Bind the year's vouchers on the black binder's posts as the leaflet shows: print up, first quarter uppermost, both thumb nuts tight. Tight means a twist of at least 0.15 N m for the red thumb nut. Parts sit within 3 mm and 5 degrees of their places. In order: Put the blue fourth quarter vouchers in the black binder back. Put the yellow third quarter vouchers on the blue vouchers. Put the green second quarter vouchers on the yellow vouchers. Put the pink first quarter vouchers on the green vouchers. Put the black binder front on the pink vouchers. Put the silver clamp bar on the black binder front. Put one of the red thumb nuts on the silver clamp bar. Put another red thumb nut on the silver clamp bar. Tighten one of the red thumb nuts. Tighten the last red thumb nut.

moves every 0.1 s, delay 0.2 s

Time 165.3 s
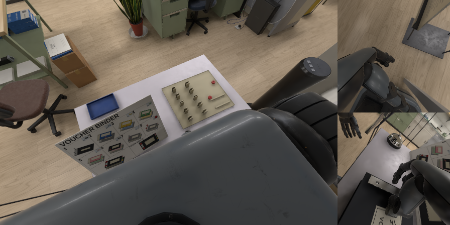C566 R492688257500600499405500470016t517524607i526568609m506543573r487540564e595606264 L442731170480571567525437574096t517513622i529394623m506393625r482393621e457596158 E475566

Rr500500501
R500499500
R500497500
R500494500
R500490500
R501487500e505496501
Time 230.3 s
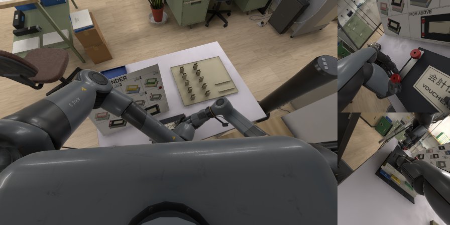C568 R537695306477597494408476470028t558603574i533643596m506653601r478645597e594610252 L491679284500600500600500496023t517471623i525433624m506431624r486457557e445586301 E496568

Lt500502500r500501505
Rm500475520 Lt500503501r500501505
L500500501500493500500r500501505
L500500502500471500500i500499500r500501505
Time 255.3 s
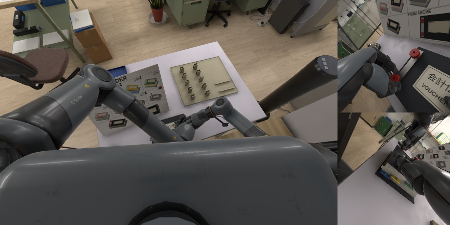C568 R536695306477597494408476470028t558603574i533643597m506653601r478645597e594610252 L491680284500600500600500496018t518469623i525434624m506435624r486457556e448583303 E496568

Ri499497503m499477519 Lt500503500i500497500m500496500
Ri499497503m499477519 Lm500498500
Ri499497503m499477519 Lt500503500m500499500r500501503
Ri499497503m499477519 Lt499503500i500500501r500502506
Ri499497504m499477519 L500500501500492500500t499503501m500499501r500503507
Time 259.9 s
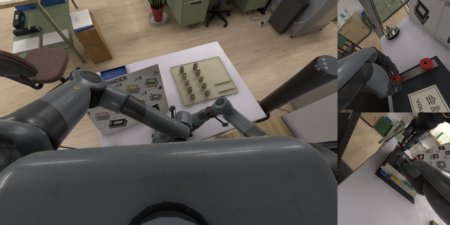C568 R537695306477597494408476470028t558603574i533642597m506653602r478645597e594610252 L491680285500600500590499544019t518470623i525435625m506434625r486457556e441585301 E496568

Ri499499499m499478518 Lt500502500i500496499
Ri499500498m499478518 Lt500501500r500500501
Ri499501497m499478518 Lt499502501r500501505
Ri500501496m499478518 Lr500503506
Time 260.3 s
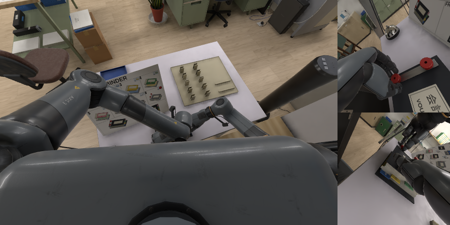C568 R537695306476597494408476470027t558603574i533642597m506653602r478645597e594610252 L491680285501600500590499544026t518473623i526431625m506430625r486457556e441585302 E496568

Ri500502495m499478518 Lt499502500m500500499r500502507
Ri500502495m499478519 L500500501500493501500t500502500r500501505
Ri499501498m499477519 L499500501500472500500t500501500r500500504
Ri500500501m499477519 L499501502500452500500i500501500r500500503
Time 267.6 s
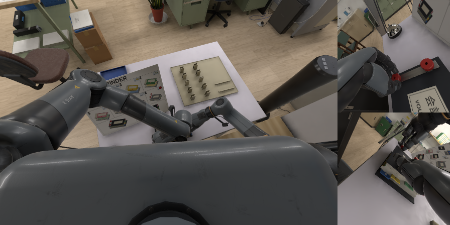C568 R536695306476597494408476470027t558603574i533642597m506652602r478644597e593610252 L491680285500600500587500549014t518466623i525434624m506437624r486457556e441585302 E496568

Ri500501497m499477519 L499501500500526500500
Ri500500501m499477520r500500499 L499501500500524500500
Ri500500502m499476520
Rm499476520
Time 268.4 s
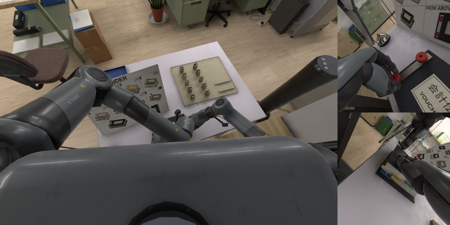C568 R537696306477597494408476470029t558603574i534644594m506654600r478644596e594610252 L491680284500600500597500523014t517467623i525435624m506437624r486457556e445583303 E496568

Ri500499502m499475521
Ri500498502m499475521 L500501501t499501500i500498500m500498500
Ri500499501m499475521 Lt499501500i500498500m500497500
Ri500499501m499475521 Lt499503500i500496500m500495500
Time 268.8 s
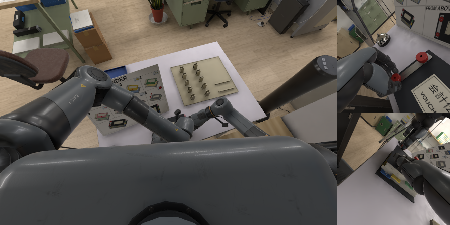C568 R537696306477597494408476470029t558603574i533644595m506654601r478645597e594610252 L491680284500600500597500523017t518469623i525433624m506437624r486457556e445583303 E496568

Ri500498502m499474521 Lt499507500i500495500m500494500r500502504
Ri500498503m499474521 Lt500507500i500497500m500495500r500501505
Ri500498503m499474521 Lt500505500m500498500r500500507
Ri500498503m499474521 Lt500502500i500502500r500501506
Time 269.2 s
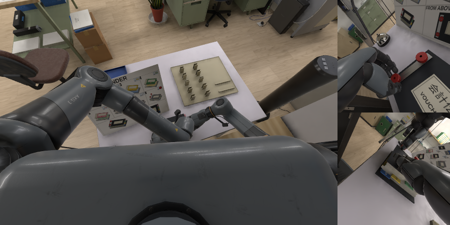C568 R537696306477597494408476470029t558603574i533644595m506654601r478645597e594610252 L491680284500600500597500522025t517472623i526429624m506432624r486458557e445583303 E496568

Ri500498502m499474521 L500500501r500501505
Rm499474520
Rm499474520 Lr500500502
Ri500498502m499475520
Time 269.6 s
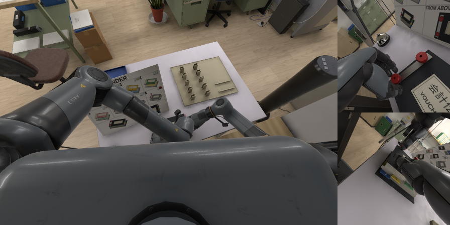C568 R537695306477597494408476470028t558603574i533643597m506653601r478644597e594610252 L491680284500600500597500522031t517477623i526429624m506430624r487459565e445583303 E496568

Ri500499500m499476519
Ri500500499m499476519
Ri500500499m499476519
Ri500500499m499476519
Ri500500498m499477519
Ri500500498m499477519
Ri500501497m499477519
Ri500502496m499477519
Ri500502495m499477519 L501501501
Ri500503494m499477519 L500501502500483500500
Ri500503494m499477519 L499500502500459500500
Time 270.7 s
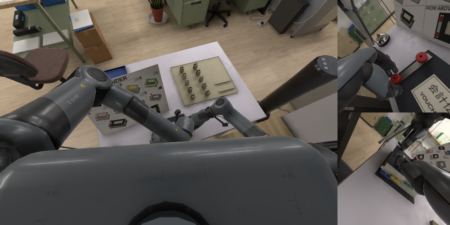C568 R536695306476597494408476470028t558603574i533643597m506653602r478644597e594610252 L491680284500600500597500522031t517477623i526430624m506430624r487459567e445583303 E496568

Ri500500501m499477520 L499500502500446500500
Ri500498504m499476520 L498500502500443500500
Ri500498504m499476520 L498500502499443500500e459506487
Ri500498503m499476521r500501499 L499500502499443500500
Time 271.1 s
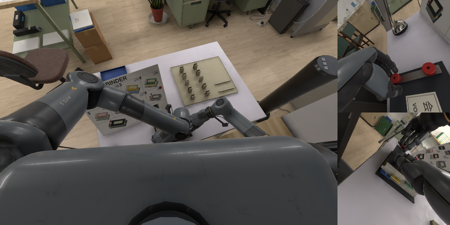C568 R536696306477597494408476470030t558603574i534646591m506653601r478644597e594610252 L491680285500600501574500567031t517477623i526430624m506430624r487459567e437587300 E496568

Ri500498502m499475521r500499500 L499500501500443500500
Ri500499501m499475521r500499500 L498501501500443500500
Ri500499501m499476520 L498501500500443500500
Ri500498502m499475520 L499500500500443500500e455499463
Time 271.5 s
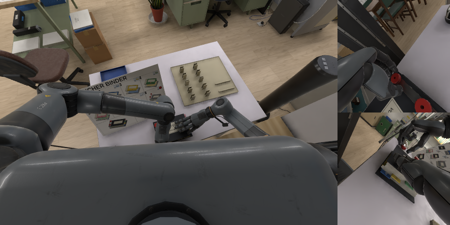C568 R537695306477597494408476470029t558603574i533644595m506654601r478645596e594610252 L490680285499600500496500600031t517477623i526430624m506430624r487459567e418589292 E496568

Rm499475520 L499500500501443499500
Ri500498502m499475520 L499500499501444499500
Ri500498502m499475520 L500499498500460499500
Rm499475520 L501499499500483499500
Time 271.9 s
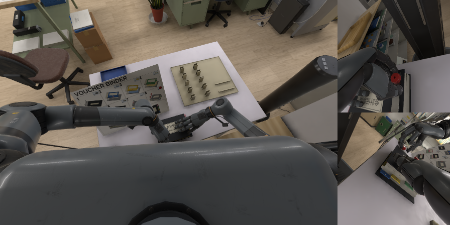C568 R537696306477597494408476470028t558603574i533643596m506653601r478644597e594610252 L489680285499600500421499561031t517477623i526430624m506430624r487459567e400590276 E496568

Ri500498503m499476520
Ri500498503m499476520
Rm499476520
Rm499476520
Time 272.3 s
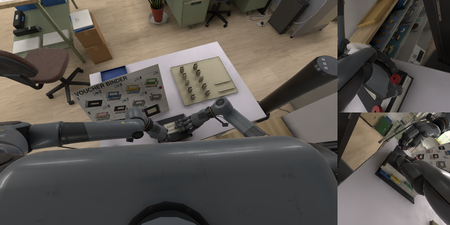C568 R537695306477597494408476470028t558603574i533643596m506653602r478644597e594610252 L489680285500600499404500529031t517477623i526430624m506430624r487459567e394591266 E496568

Ri500498502m499475520 Lt500496500i500502500m500503500
Rm499476520 Lt500495500i500503500m500504500
Rm499476520 L499500501m500504500
Rm499476520 Lt500496500i500503500m500504500
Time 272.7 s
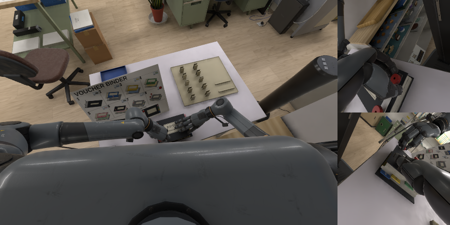C568 R537695306477597494408476470028t558603574i533643596m506653601r478644597e594610252 L489680285500600500404500530030t517476623i526430624m506430624r487459567e394591266 E496568

Rm499476520 Lt500497500i500498500m500504500
Ri500498503m499476520 Lt500497500m500499500
Rm499475520 Lt500496500
Rm499475520 L500501501t500496500
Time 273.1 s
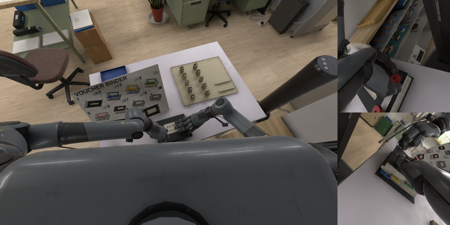C568 R536695306477597494408476470028t558603574i533643596m506653601r478644597e594610252 L489680285500600500404500530021t517471623i525432624m506434625r487459567e393591265 E496568

Ri500498502m499475520 L500501501500505500500t500496500i500499500
Rm499476520 L501501501500521500500t500499500m500501500
Ri500499501m499476520 L501500501500530500500t501492497i500503499m500505498r500500498
Rm499476519 L501500501499520500500t501486495i499507499m500508497r500500497
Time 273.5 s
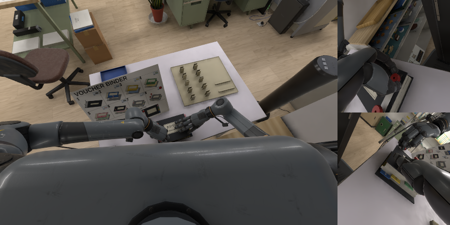C568 R537695306477597494408476470028t558603574i533643597m506653602r478644597e594610252 L489680285500600500405500532020t517468624i526430624m506433624r487459567e394591266 E496568

Ri500498501m499476520 Lt501487496m500507498
Ri500497502m499475520 Lt500487496m500507498r500500497
Rm499475520 Lt500484494i500505499m500508497r500500497
Ri500497503m499476520 L501500500500505500500t501480492i500507498m500511496
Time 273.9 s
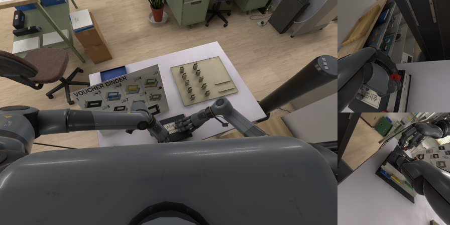C568 R536696305476597494408476470028t558603574i533643596m506653601r478644597e593610251 L489680285500600500418500558016t518466623i525433624m506434624r487459564e398589275 E496568

Rm499476520 L501500501500520500500t501477491i499508498m500512495r500500497
Rm499476520 L502500501500533500500t502475489i499510497m500513494
Rm499476520 L502500501500538500500t501475489r500499497
Rm499476520 L502499501499534500500t498475489m500512495r500499497
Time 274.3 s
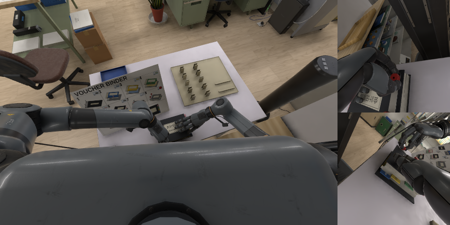C568 R537695306477597494408476470027t558603574i533642596m506653602r478644597e594610252 L489680285500600500427500568015t519465623i525434624m506434624r487459561e401588279 E496568

Ri500497503m499476520 L502499500499520500500
Rm499476520
Rm499476520 Lt494476489m500511496r500499499
Rm499476520
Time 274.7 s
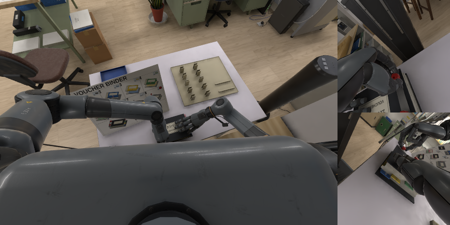C568 R536696306476597494408476470028t558603574i533642596m506653601r478644597e594610251 L489680285501600500463500593014t523465623i525433624m506436623r487458557e410588288 E496568

Rm499476520 L501500499500505501500
Rm499476520 L501500499500519500500
Ri500498503m499476520 L500500499500527500500
Rm499476520 L500500499499518501500
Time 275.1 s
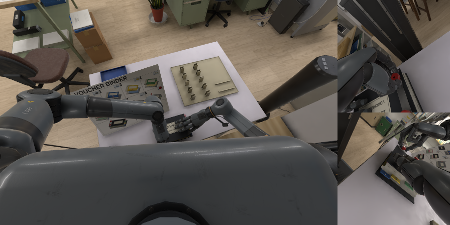C568 R537695306477597494408476470028t558603574i533642596m506653601r478644597e594610252 L490680285500600500467500594014t518465622i525433624m506436623r486457556e412588289 E496568

Ri500498504m499475520 L499500499499507501500
Rm499475520
Rm499475520
Rm499476520 L499500498500505500500t498477490i499512496m500509496
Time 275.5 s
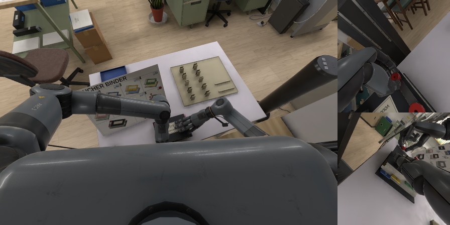C568 R536696306477597494408476470028t558603574i533643596m506653601r478644597e593610251 L490680285500600500491500600014t518465622i525432624m506437623r486457556e417588292 E496568

Ri500498502m499476519 L499500498500519500500
Rm499476519 L499500499500527501500
Ri500499501m499476519 L499500499500518501500
Rm499476519
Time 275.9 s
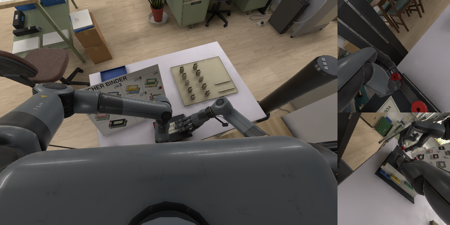C568 R536695306476597494408476470028t558603574i533643597m506653602r478644597e594610252 L490680285501600500504500600014t517465622i525433624m506437623r486457556e420588294 E496568

Rm499477519
Rm499477519
Rm499477519 L498500499500506500500
Ri500499500m499477519 L498500499500520500500
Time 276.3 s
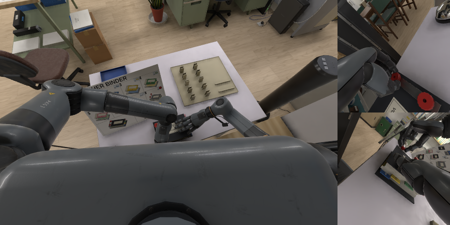C568 R536695306476597494408476470027t558603574i533642597m506652602r478644597e594610252 L490680285500600500519500598014t517465622i525432624m506437623r486457556e424588296 E496568

Ri500499500m499477519 L498500499499527501500
Ri500499499m499477519 L498500499499518501500
Ri500499499m499477519
Ri500499499m499477519
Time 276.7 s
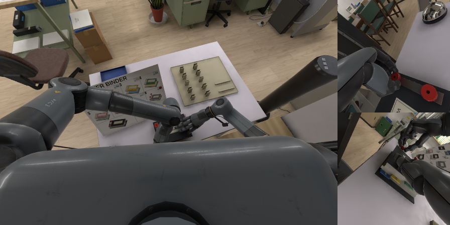C568 R536695306476597494408476470028t558603574i533642597m506653602r478644597e593610252 L490680285501600500541500591014t517465622i525432624m506437623r486457556e429587298 E496568

Ri500500498m499477519
Ri500501497m499477519 L497500499500506501500
Ri500501496m499477519 L498500499500520501500
Ri500502495m499477519 L498500499500527500500
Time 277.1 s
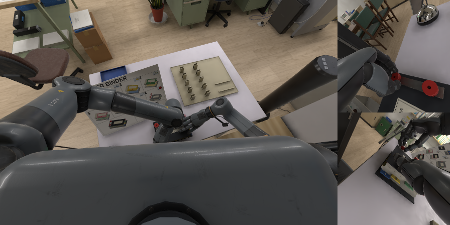C568 R536695306476597494408476470028t558603574i533642597m506653602r478644597e593610252 L491680285501600500545500589014t518465622i525432624m506437623r486457556e430587298 E496568

Ri500502495m499477519 L497500500500518500500
Ri500501498m499477520 L496500501501507501500t501476490i499515496m500507498
Ri500500501m499476520
Rm499476520 Lt505476491i499515496
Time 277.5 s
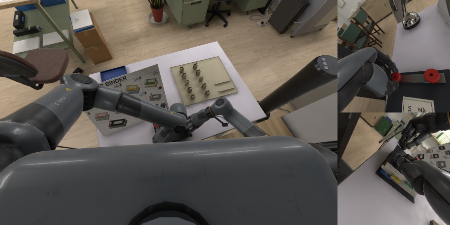C568 R536696306477597494408476470029t558603574i534644593m506654601r478644597e593610252 L491680285501600499567500574011t512464622i525432624m506440622r486457556e435587300 E496568

Ri500499503m499475521r500499502 L497500502500505501500e503496504
Ri500498503m499475521 L497500502500519500500t507476491
Rm499475521 L497500502500527500500
Ri500498502m499475521r500500501 L497500502500518501500
